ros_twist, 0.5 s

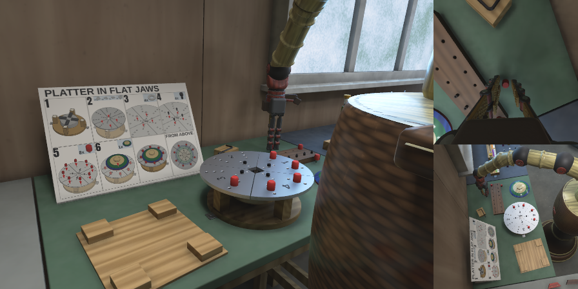R 766 -263 857, 0 0 -100, 94 -35 0, 28. Camera -98 412 1202, 85 -43 -32, -44 -90 3

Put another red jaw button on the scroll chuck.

twist: {linear: {x: 0.000, y: 0.000, z: 0.000}, angular: {x: 0.00, y: 0.00, z: 0.00}}
gripper: {position: 0.014}
